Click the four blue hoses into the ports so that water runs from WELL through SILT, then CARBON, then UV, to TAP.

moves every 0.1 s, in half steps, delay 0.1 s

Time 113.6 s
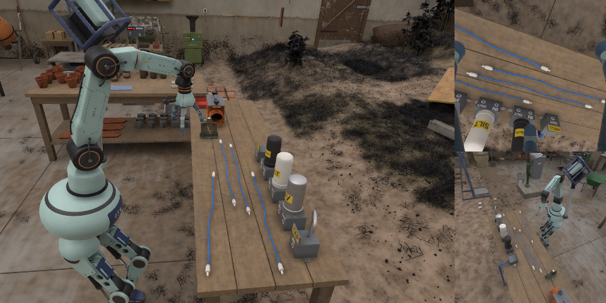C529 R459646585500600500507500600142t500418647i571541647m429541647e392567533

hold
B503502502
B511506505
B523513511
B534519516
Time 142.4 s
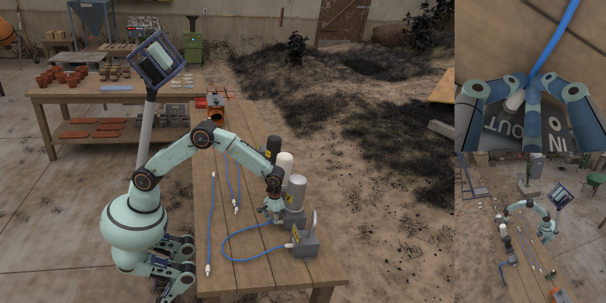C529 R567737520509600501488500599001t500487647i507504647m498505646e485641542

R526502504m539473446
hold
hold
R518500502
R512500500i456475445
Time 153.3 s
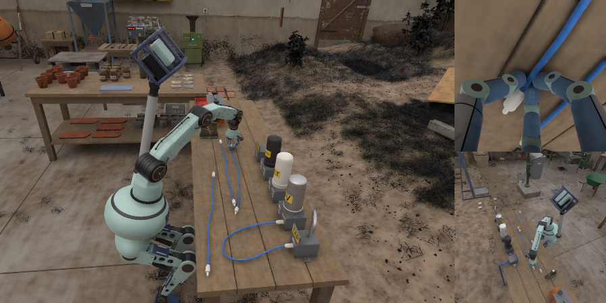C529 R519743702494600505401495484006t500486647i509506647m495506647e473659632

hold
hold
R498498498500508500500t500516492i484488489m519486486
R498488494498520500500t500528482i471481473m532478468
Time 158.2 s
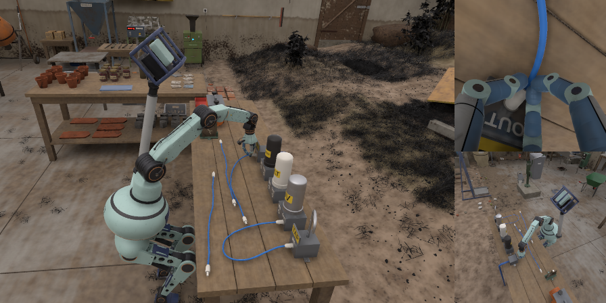C529 R548737672508600501483500599002t500488646i506506645m498506646e481653617

R508500500
R502500500
R498500498
R494498498t500538469i461475452m540473447
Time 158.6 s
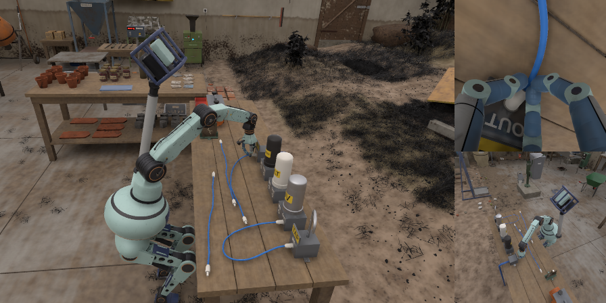C529 R548737672509600502483500599001t500488646i506506645m497506646e480651616

Rt500529479i468479467m532478464
R500498500t500510493i490492490m509491489
Rt500494500i508503501m488503500
Rt500492501i511504502m485505501
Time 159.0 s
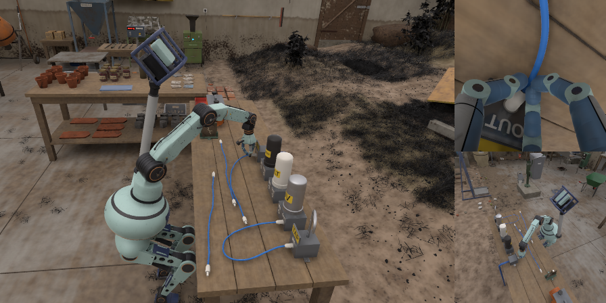C529 R547737672510600502483500599002t500488646i506506645m497506646e479650616

Rt500492501i512505503m484505501
Rt500496501i508503502m486503502
R500498498t500495500i506503500m486504500
R494490494500510500500t500494500i506503500m486504500
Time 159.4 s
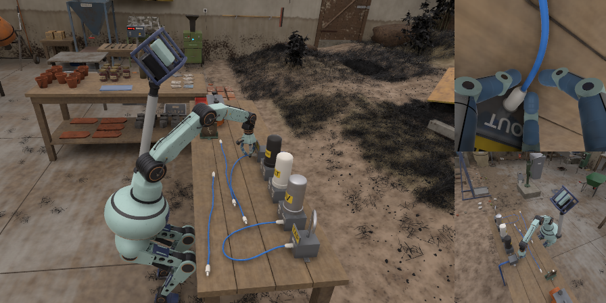C529 R547736672510599502483500599025t500479647i518510647m483511646e479650616

R490482488500520500500i504503500m488504500
R484470478502524500500
R476462466502526500500
R471460444502526502500m505498500
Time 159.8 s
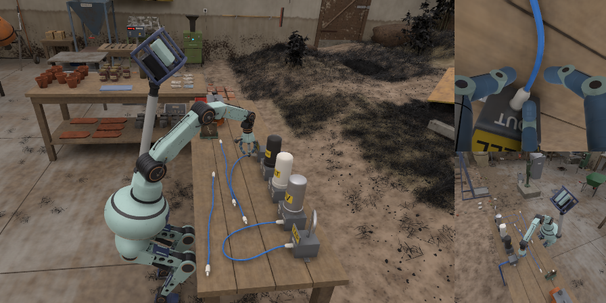C529 R545733669510599501495499600042t500474647i522513647m470516646e477645613

R473466422500526502500m508498500
R479478402500526502500
R485488390500528500500m504499500
R487496384500528500500
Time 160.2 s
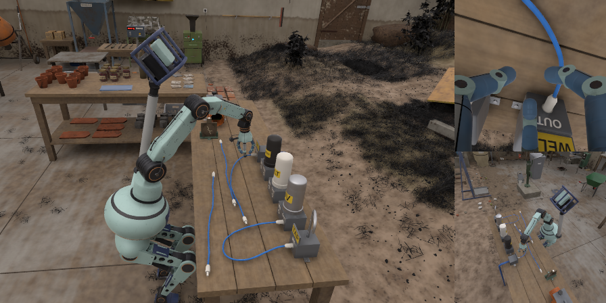C529 R539726653510599501514498599038t500473647i523513647m475514646e470633602

R489500384500526502500
R489500382500526502500
R489498384500526500500
R489498384500526500500
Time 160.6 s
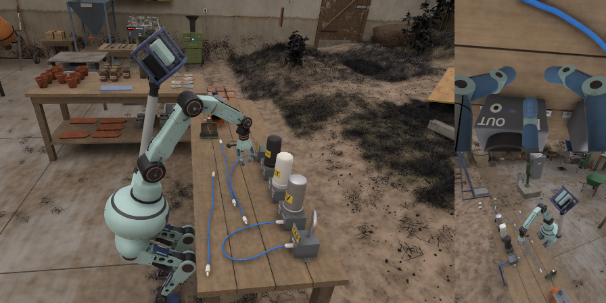C529 R537725628510600500534497594037t500473647i523513647m477514646e463625590

R489500384500526502500
R489500384500526502500
R489500382500526500500
R491500384500526500500
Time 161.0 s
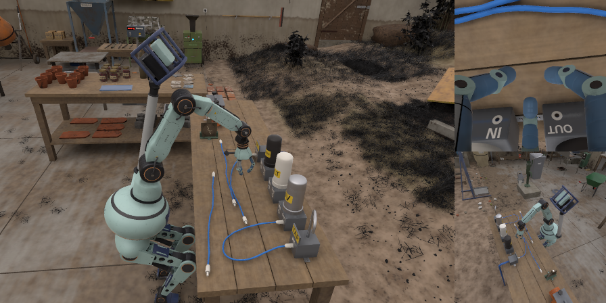C529 R534725602509600499552496585037t500473647i523513647m477514646e456620581

R491500384500528500500
R491500384498526500500
R489500384498526500500
R489506384500528502500
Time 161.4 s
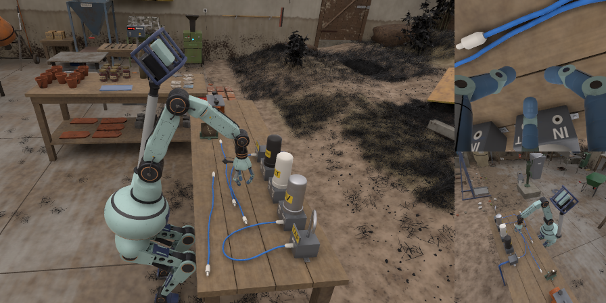C529 R532725577509600498568495573037t500473647i523513647m477514646e452618576

R487512386500526502500
R487518396500526500500
R489522412500526500500
R491522430500526500500
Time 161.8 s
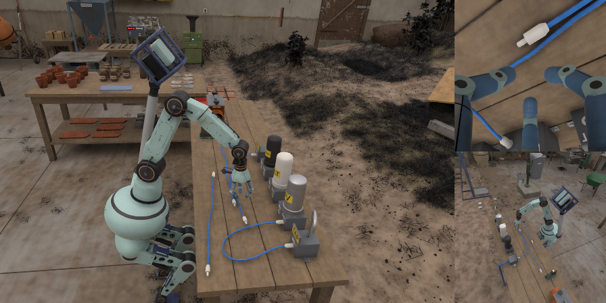C529 R529728553508600498581495558037t500473647i523513647m477514646e453618571

R493520444498526500500
R494514462498526500500
R498508478500524500500
R500504490500516500500
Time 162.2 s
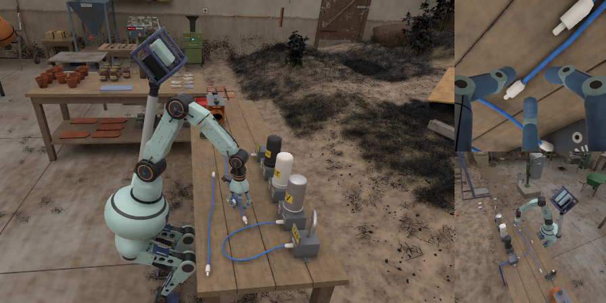C529 R527732540508600496591495541037t500473647i523513647m477514646e457620568

hold
hold
hold
R510510498500502500500
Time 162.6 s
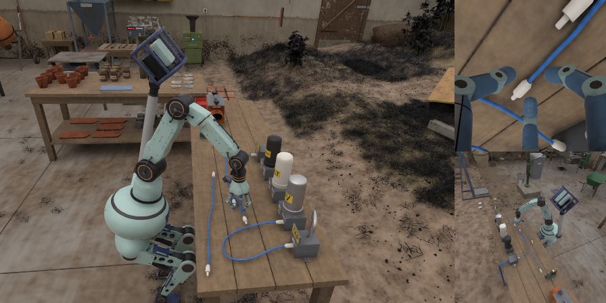C529 R527732539507600496594494534037t500473647i523513647m477514646e457620568

R520522494500506500500
R524528492500508500500
R522528492500506500500
R518530494500506500500
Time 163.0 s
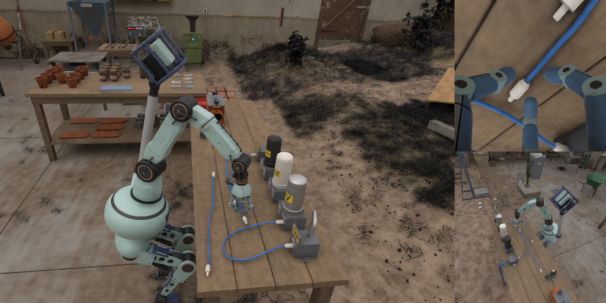C529 R531736537507600496595495531037t500473647i523513647m477514646e462622566

R514532496500508500500t500505500i495497500m503498500
R508528498500508500500
R504520500500506500500t500505500m504498500
R500512500500504500500t500505500i495497500m504498500
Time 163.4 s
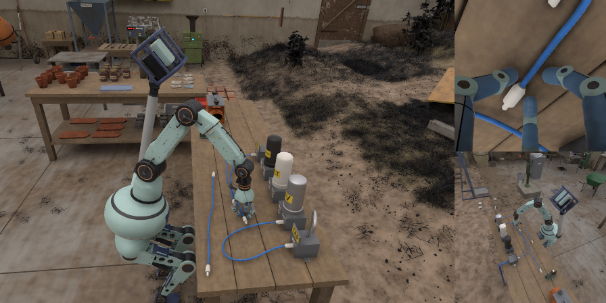C529 R534742536506600496597495526031t500477647i520512647m478513646e467626564

R500504500t500505500i495497500m504498500
Rt500505500m504498500
R502506500t500505500i495497500m504498500
Rt500505500i495497500m504498500
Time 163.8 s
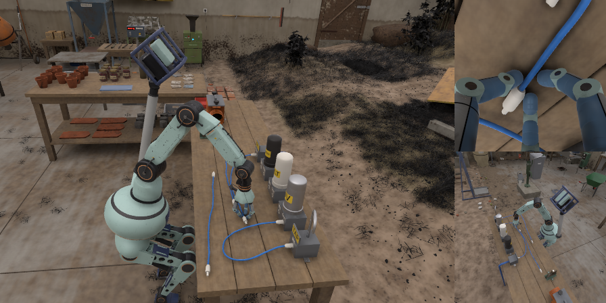C529 R534743536506600496597495524020t500483646i515509647m483510646e468626564

Rt500505500m504497500
Rt500505500i495497500m504497500
R500508500t500506499i494497499m504497500
Rt500507499i494496499m504496500
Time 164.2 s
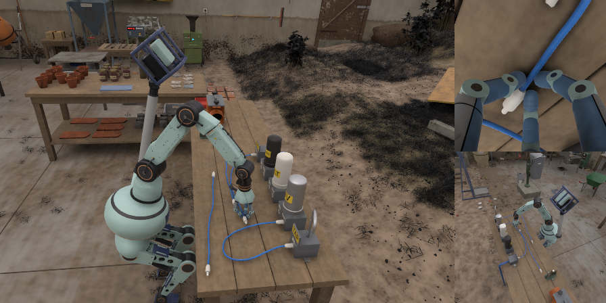C529 R534743536506600496597495524014t500486647i512507648m487509647e468626564

Rt500502499i493496499m505496500
Ri497498498m505495499
R500512498m506495499
Rm506495499
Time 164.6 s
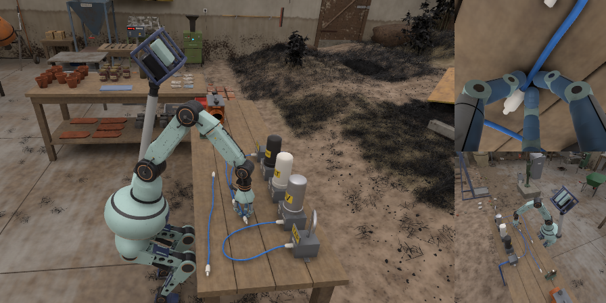C529 R534743537506600496597495524009t500486648i510506648m491507648e468626564

Rm505494499
Ri499498499m506494498
Rm505494498
R500508500500498500500t500508497i491494495m511491493
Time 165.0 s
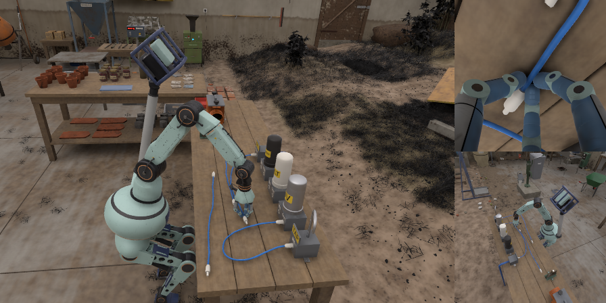C529 R534743537506600496597495524007t500486647i510507647m494506648e468626564

R500502500500490500500t500522488i475484481m526482478
R498490502500480500500t500534475i462477461m539475456
R500470508498468500500t500540467i459475449m543472442
R500452518498458500500t500535473i463477458m538474453
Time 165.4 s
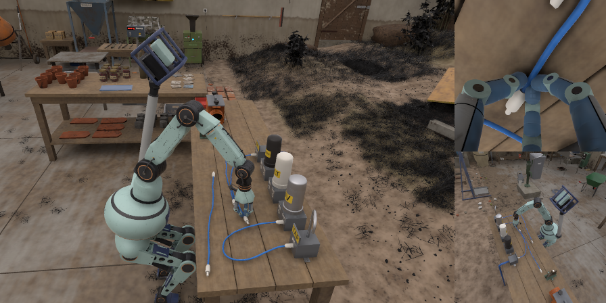C529 R534743537506600496595495531002t500488647i507506645m497505647e467626564

R502444532498452500500t500530479i467479468m534477463
R504444546498450500500t500525484i472482476m529480472
R509458562498450500500t500520488i478485483m524483479
R513476572500450500500
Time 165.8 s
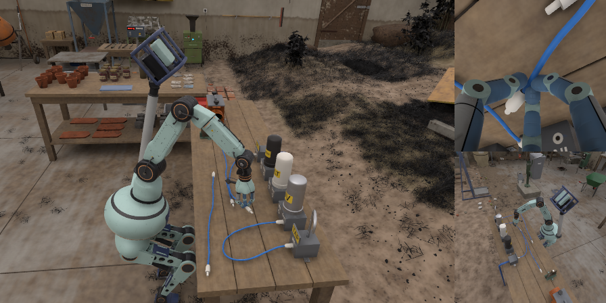C529 R534732543508600496579496561002t500488646i507506645m497505647e461622568

R515492576500452502500t500521488
R517500578498452502500
R517506580498450500500
R517512578500450500500
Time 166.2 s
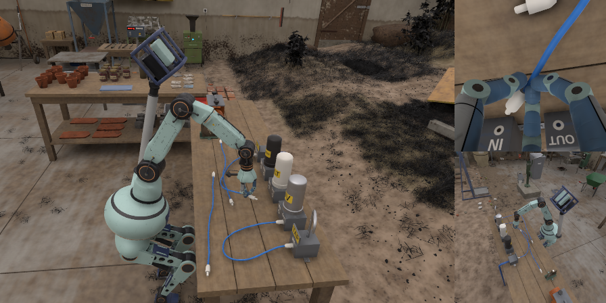C529 R537728560508600498551498586002t500487647i507505645m497505647e459621572

R519516576500450500500
R519520574500452500500
R517522562500452500500
R514522550500452502500
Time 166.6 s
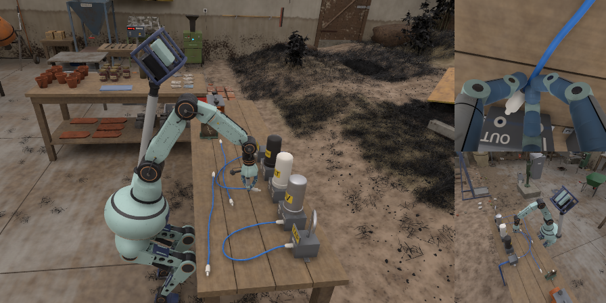C529 R541732577508600500516499599002t500487647i507505645m497505647e463623576

R510518534500460500500
R506512522500472500500
R502506510500486500500
hold
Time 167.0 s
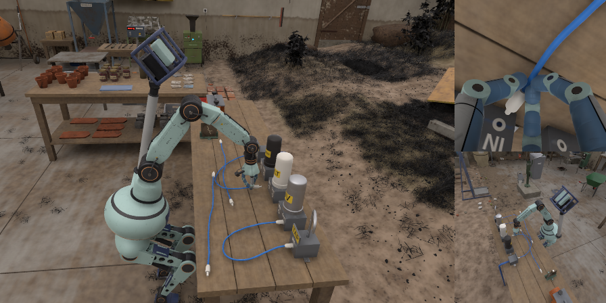C529 R544736585508600501487500599002t500487647i507505645m497505647e467626578

hold
hold
R512498500500502500500
R522496500
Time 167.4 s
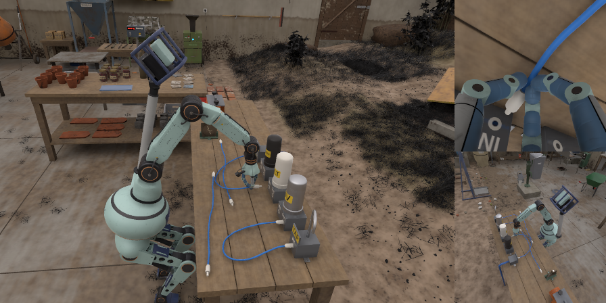C529 R544736585508600501485500599002t500487647i507505645m497505647e467626578

R526498500500504500500
R526498502500504500500
R526498504500504500500
R522502504500504500500
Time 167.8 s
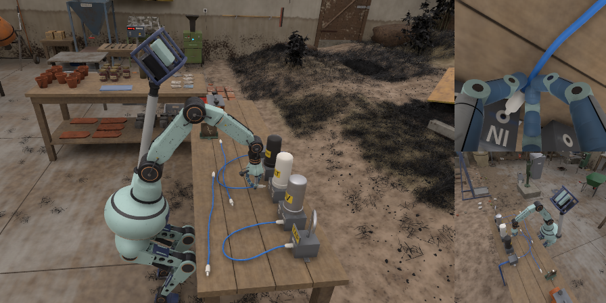C529 R549735585508600501487500599002t500487647i507506645m497505647e471628578

R518504504
R512506504
R510508504
R508506502
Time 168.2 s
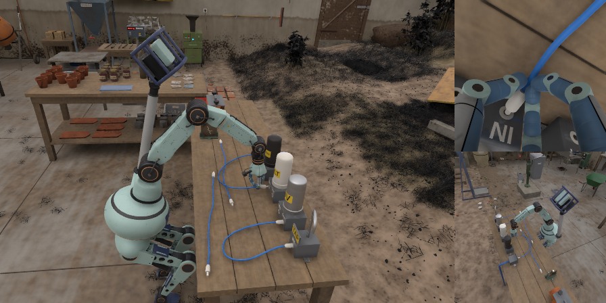C529 R553736586507600501489500599002t500487647i507506645m497505647e474631578

R508506502
R508504502
R510502502
R512498502
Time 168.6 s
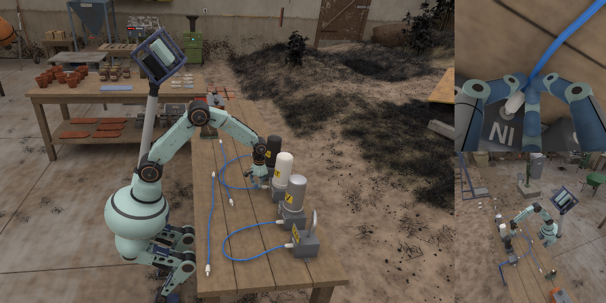C529 R555737587507600501489500599002t500487647i507506645m497505647e475632579

R516498502t500525484i473483477m528480473
R522498502t500529481i469481471m532478467
R526498502t500532477i466479465m535476460
R526498502t500535473i463477459m538475454
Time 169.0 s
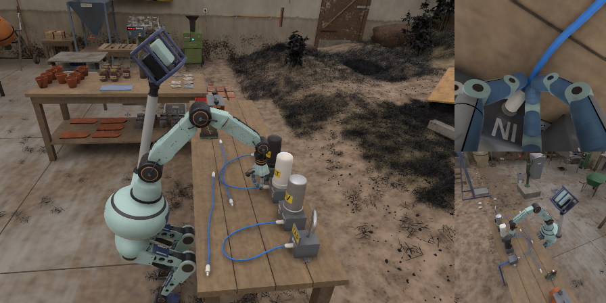C529 R557737587507600501489500599002t500488646i507506645m497505647e477633579

R530498504t500538469i460475453m540473447
R534500504t500539468i459475450m540473444
hold
hold
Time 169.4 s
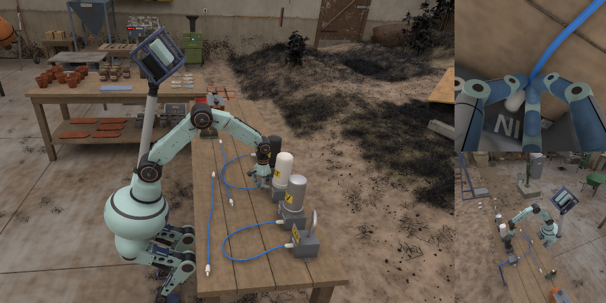C529 R559737587506600501489500599001t500488646i507506645m498505646e479635579

R518500502
R512500500
R508500500
R502500500
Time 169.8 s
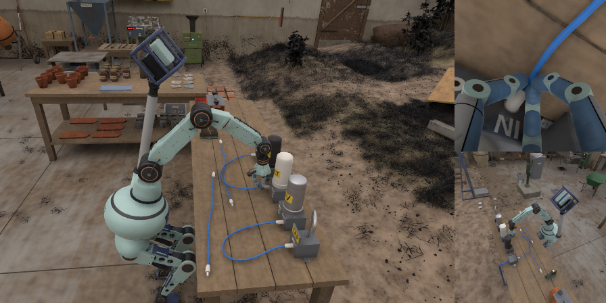C529 R559737587506600501489500599001t500488646i507506645m498505646e479635579

R498500500
R494500500t500538468i460475451m540473445
R496498500t500530478i468480467m532478463
Rt500510493i489492490m508492489
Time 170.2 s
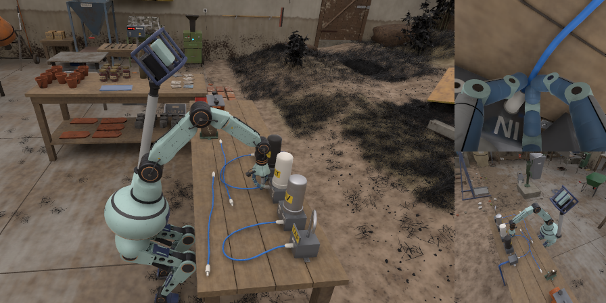C529 R558737587508600501489500599001t500488646i507505645m498505646e477633579

Rt500495500i508503501m488503500
Rt500493501i511504502m484505501
Rt500493501i512505503m483505501
Rm486504501
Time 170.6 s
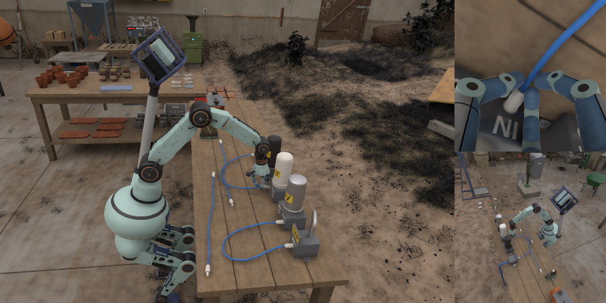C529 R558737587508600501489500599016t500482646i513508646m488508646e477633579

Rt500499500i502501500m490503500
R502500500m493501501
R500494500500506500500t500494500i505503500m487505501
R494486498500514500500i505503500m486505501
